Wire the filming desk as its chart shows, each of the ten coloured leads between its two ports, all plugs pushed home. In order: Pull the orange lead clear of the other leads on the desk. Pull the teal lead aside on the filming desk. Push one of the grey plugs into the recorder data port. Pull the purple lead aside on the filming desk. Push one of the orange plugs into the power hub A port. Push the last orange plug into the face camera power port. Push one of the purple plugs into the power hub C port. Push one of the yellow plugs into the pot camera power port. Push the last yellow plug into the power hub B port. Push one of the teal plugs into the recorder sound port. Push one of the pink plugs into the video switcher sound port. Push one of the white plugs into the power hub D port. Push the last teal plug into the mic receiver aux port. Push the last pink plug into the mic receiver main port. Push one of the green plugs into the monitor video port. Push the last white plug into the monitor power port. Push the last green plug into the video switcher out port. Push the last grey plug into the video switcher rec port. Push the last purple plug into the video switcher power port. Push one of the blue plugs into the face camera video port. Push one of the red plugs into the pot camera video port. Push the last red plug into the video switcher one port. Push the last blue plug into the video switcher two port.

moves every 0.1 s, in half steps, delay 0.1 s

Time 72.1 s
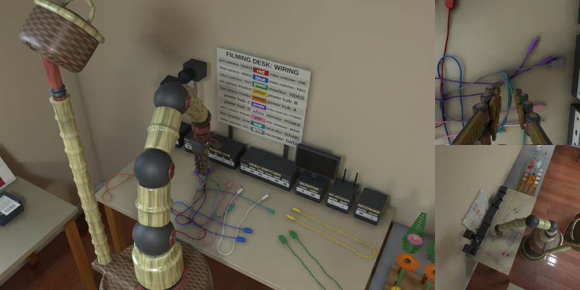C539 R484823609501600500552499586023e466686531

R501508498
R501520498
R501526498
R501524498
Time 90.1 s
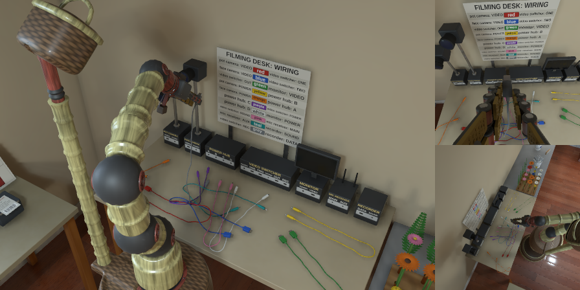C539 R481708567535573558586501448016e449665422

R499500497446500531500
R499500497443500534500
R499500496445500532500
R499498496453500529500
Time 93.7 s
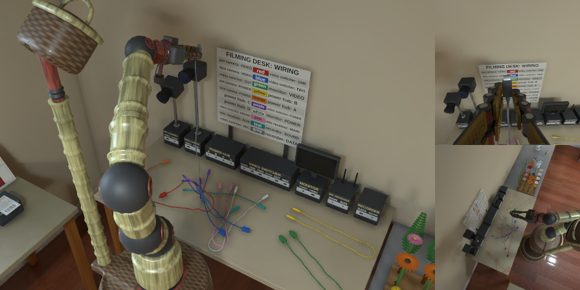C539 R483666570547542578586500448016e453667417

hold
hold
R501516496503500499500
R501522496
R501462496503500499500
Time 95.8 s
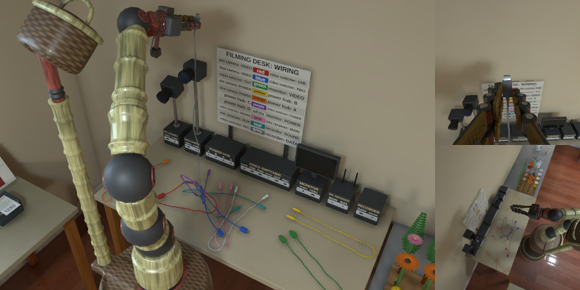C539 R483642570549534580585500448016e455664421

hold
hold
hold
hold
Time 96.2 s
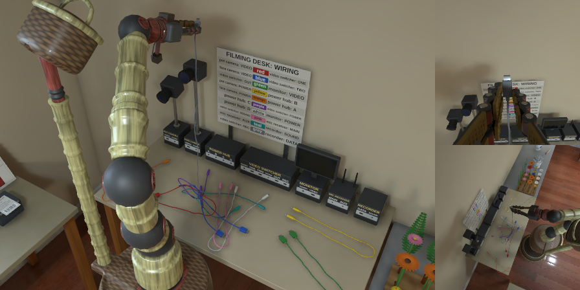C539 R483644569549534580585500448016e455665420

hold
hold
hold
hold
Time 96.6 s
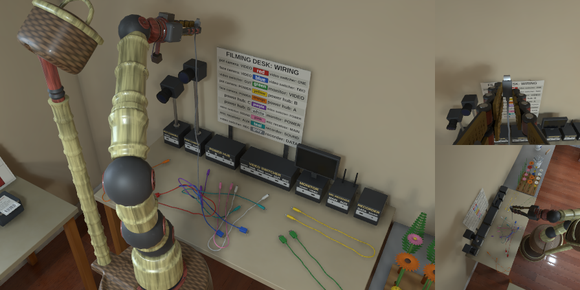C539 R483645570549534580585500448016e455665420

hold
hold
hold
hold
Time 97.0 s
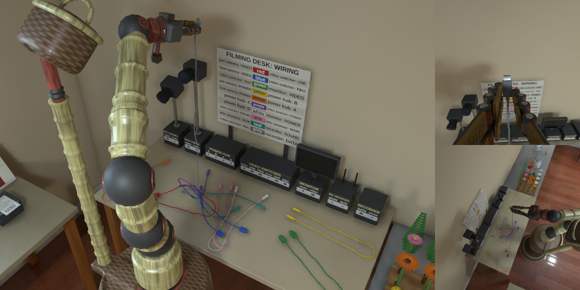C539 R483645570549534580585500448016e455665420

hold
hold
hold
hold
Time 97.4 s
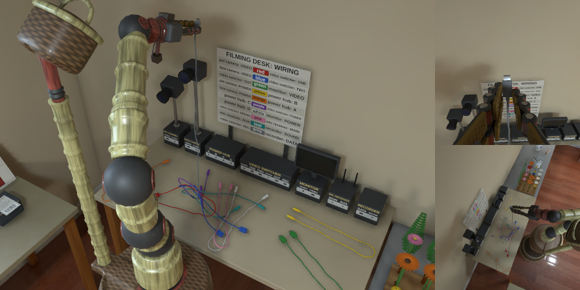C539 R483645570549534580585500448016e455665420

hold
hold
R518528489500504500500
R535544482500510500500
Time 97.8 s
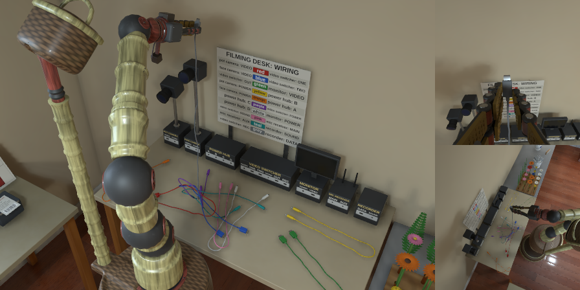C539 R483645569549534580585500448016e454665419

R544476476502512501500
R547410473500514500500
R549478474498516499500
R549568478501516498500
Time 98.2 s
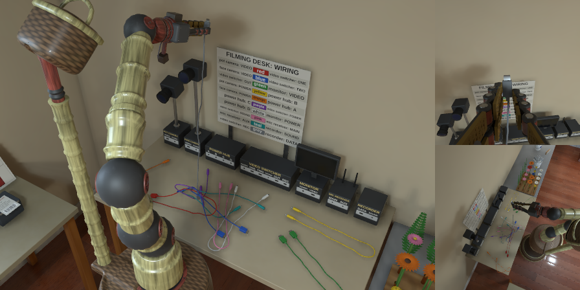C539 R492640565556534576580501440016e449664421

R550516476503516499500
R549428472500514500500
R549480474497514501500
R549568478500516500500
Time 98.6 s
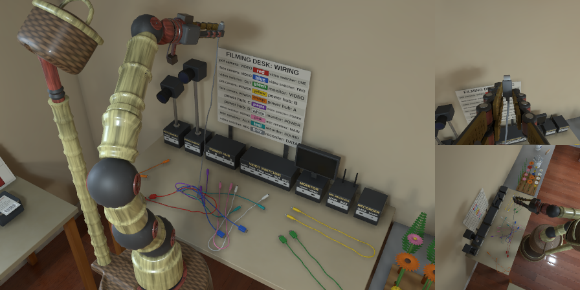C539 R502641560563534570574501433016e446664421

R550518476503516497500
R547430471500516500500
R549482472497516501500
R551568479500516500500
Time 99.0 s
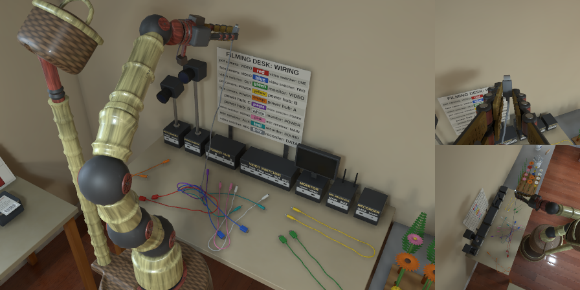C539 R513639555571534562565501424016e440664424

R550518476501516498500
R543426472500514500500
R530452480499510502500
R519526494
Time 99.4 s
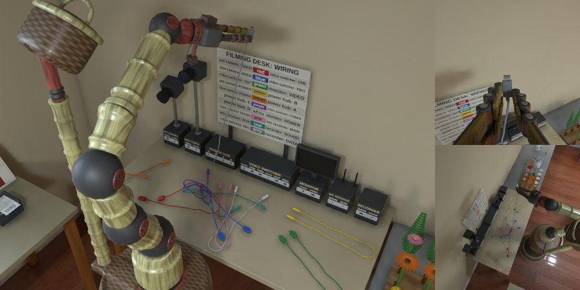C539 R523638550577534554557501418016e437662428

R510540495
hold
hold
hold
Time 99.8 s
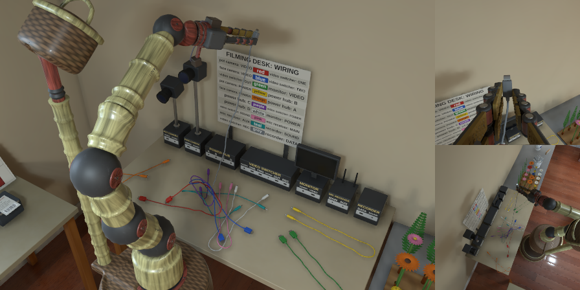C539 R524644550578534553556501417016e436664426

hold
R501498498
hold
hold
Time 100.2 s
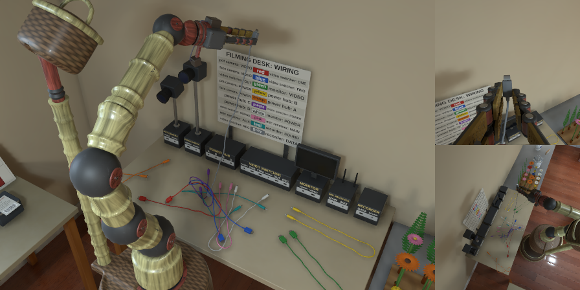C539 R524645550578534553556501417016e436664426

hold
hold
hold
hold
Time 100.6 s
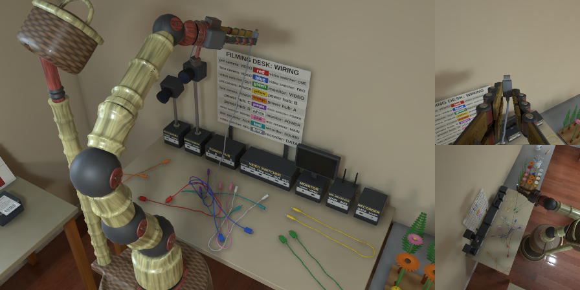C539 R524645550578534553556501417016e436664426

hold
hold
hold
hold
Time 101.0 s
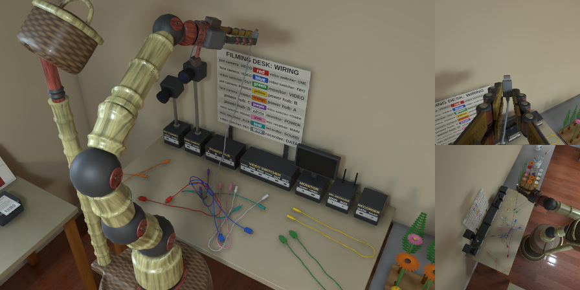C539 R524645550578534553556501417016e436664426

hold
hold
hold
hold
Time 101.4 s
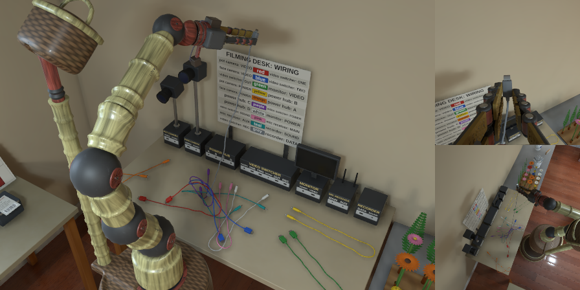C539 R524645550578534553556501417016e436664426

hold
hold
R494518498497502501500
R487540500496502505500
R482556503496500507500
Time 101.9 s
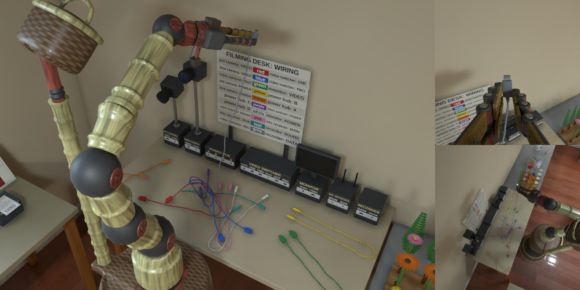C539 R524646550578535552556500417016e436664426

R480564502495500509500
R480570504495500509500
R480570504492500510500
R480570504492498510500
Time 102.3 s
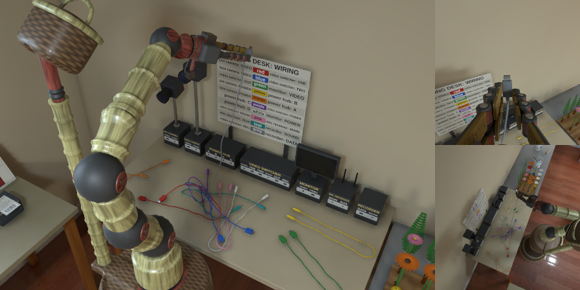C539 R519662552576541550555500417016e439665423

R480570504492500510500
R485572499494500511500
R499576496492502512500
R529574482491504514500
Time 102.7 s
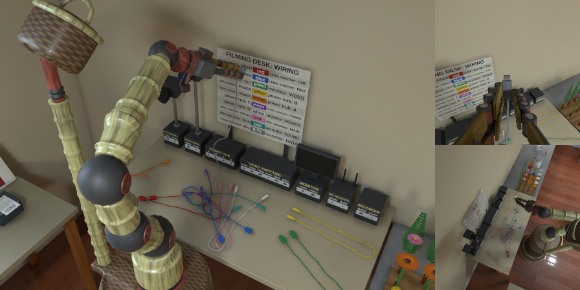C539 R516679553572549548555501417016e440666422

R556566470491506514500
R578556461491506514500
R590548456492508512500
R595544454492510512500
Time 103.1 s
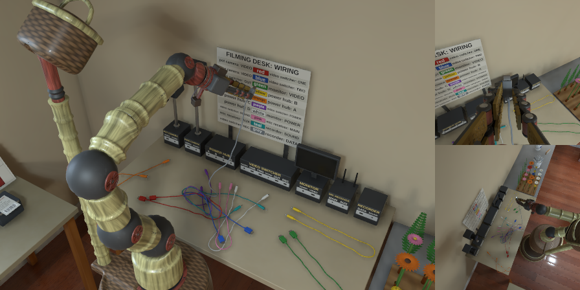C539 R529693547568560542552501415016e429664431

R597544454492510512500
R597544454494510513500
R595546454492510510500
R593550453492510510500
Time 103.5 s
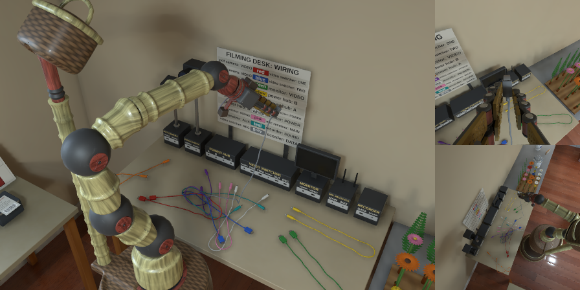C539 R549704538564569534546501411016e429660447

R593552455492510512500
R590556458494508513500
R587562459494508513500
R582566462492508512500
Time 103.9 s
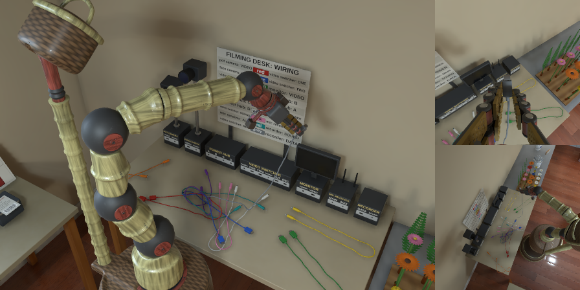C539 R569716529558577527541501409016e441657460

R580570463492508512500
R576574466494508513500
R573576469494508513500
R571578471494508513500
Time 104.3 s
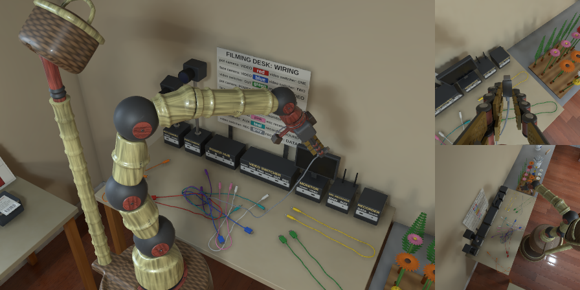C539 R587733521551584520536501407016e459657469

R570580473494508513500
R568580472494508513500
R568580472494508513500
R568580474494506511500
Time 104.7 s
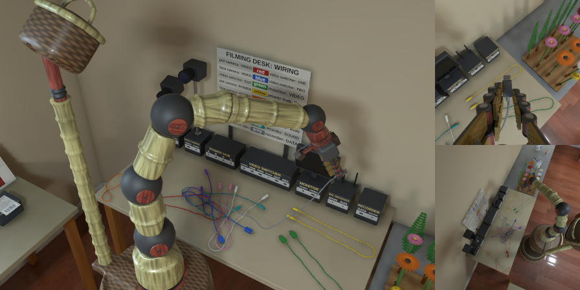C539 R601749516543589515531501405016e475660474

R568578474496506511500
R568566472496506513500
R569550470496506511500
R564522471495504509500
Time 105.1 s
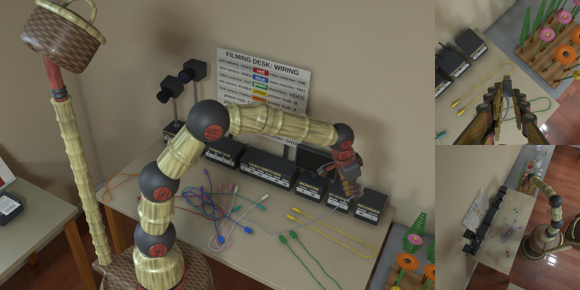C539 R619767509532594509525501403016e502670478

R557498473496502505500
R546480475499502504500
R537476478499500504500
R531474483
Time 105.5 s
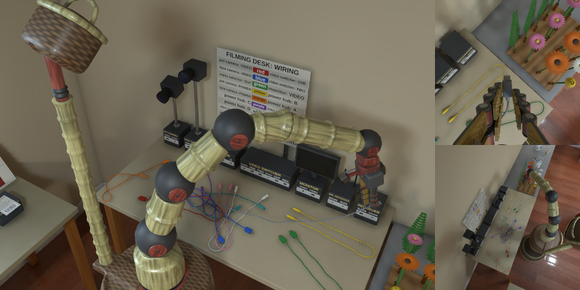C539 R631767503527596507524501403016e513676478

R526480485
R515488492
R503494497500500500500
hold
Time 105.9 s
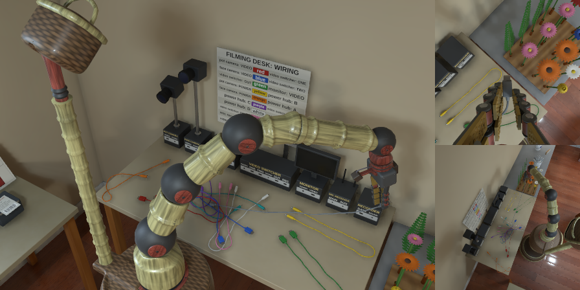C539 R636764500526596507524501403016e517678478

hold
hold
R496496499
R494496500
R491494501
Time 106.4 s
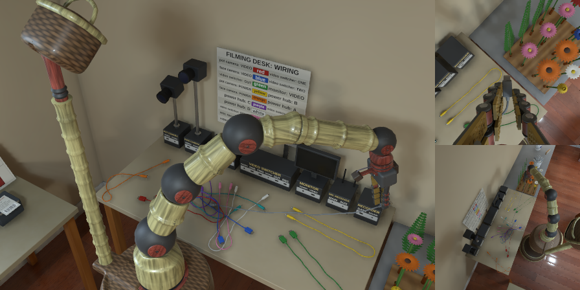C539 R636764500526596507524501403016e517678478

hold
hold
hold
hold
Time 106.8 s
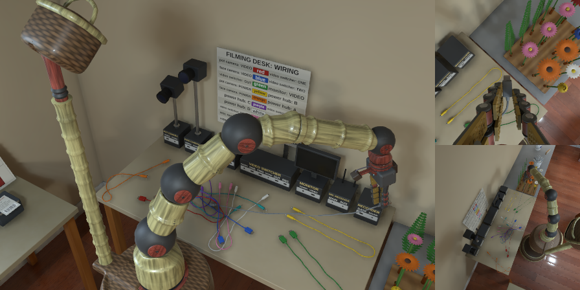C539 R636764501526596507524501403016e516677478

hold
R511488491500502500500
R527478483500504500500
R534474480500506500500
R537472478
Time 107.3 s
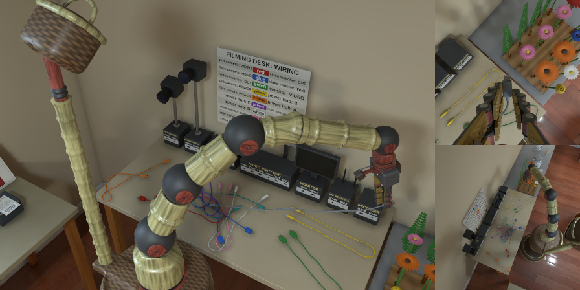C539 R639762499525596507523501403016e519679477

R537470478500504500500
R537470478501506498500
R537472478499506497500
R535470478498506499500
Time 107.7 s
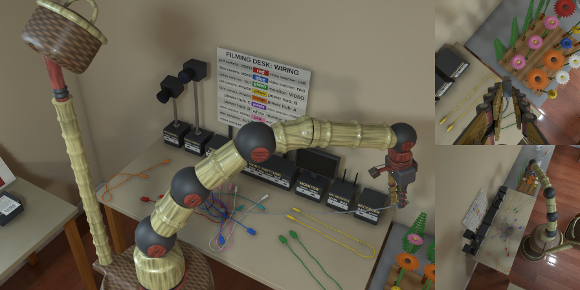C539 R649756494526597506518501402016e528685476

R530474480
R524480485501502498500
R511488491501502498500
hold
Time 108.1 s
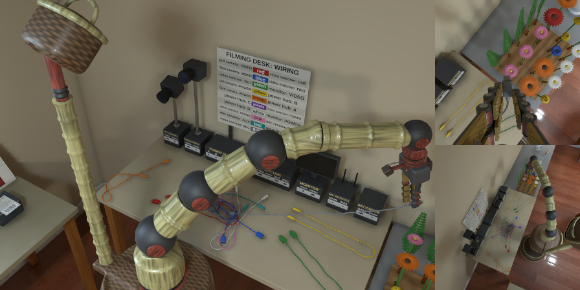C539 R655752490525597505516501401016e533690475

hold
hold
hold
hold
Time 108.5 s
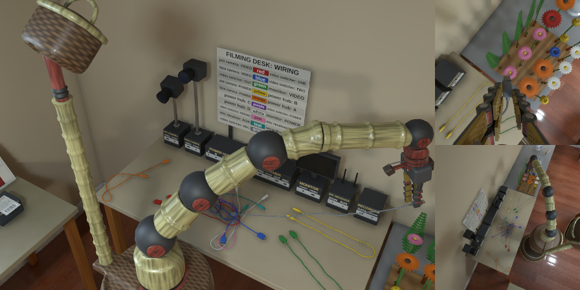C539 R655752490526596504515500401016e533690475

hold
R479488508499498496500
R454478518501496492500
R427464531502492488500
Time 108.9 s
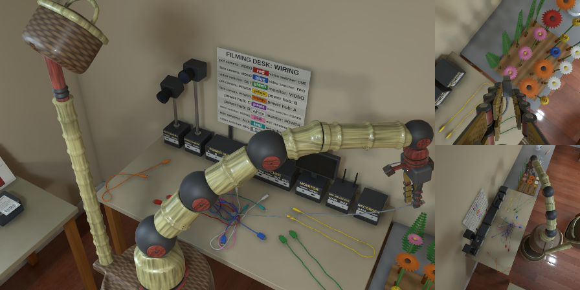C539 R654752491526596505516500401016e531688475

R410460536502490486500
R405458540503490484500
R403460544505488485500
R403460544504488487500
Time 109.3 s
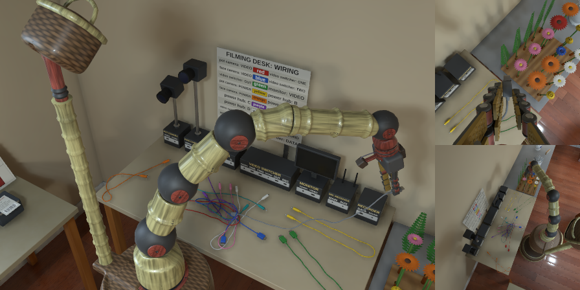C539 R634743500539592509523499403016e502668476

R403458546506488487500
R402454548506486487500
R402450548504486487500
R402450548506486487500
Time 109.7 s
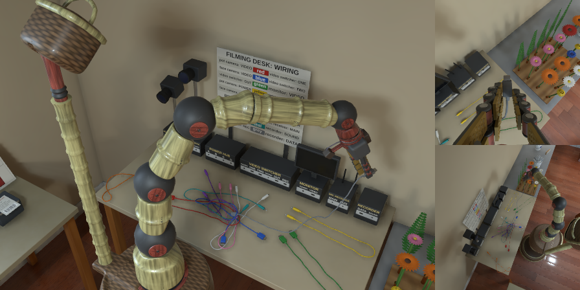C539 R616736510547587515531500405016e483661474

R404448548506486487500
R405444551506486487500
R407444553508486488500
R405444551508486488500
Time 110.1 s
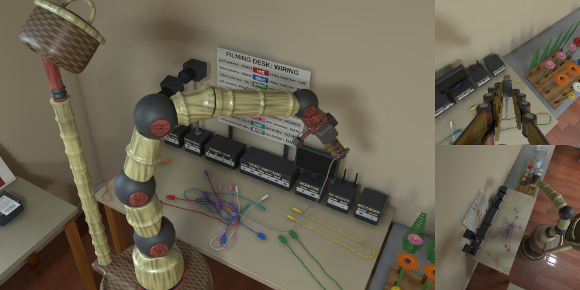C539 R593724523555579525542499409016e455657468

R405442551508484488500
R407442553508484488500
R407442552508484488500
R407444552509484490500
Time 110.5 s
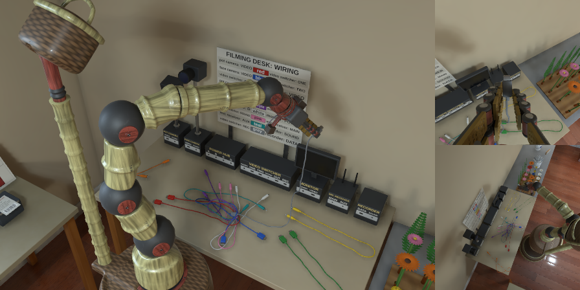C539 R573712534560572535551499414016e438658459

R409446552509484490500
R409448552509486490500
R410454550509486490500
R412458549509484490500
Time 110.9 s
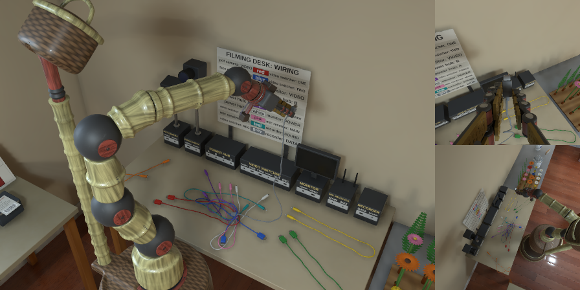C539 R555703545562565544559499419016e431660450

R412464549509484492500
R415468548508486494500
R415474548508486494500e515504454
R417478546506486494500e523502457
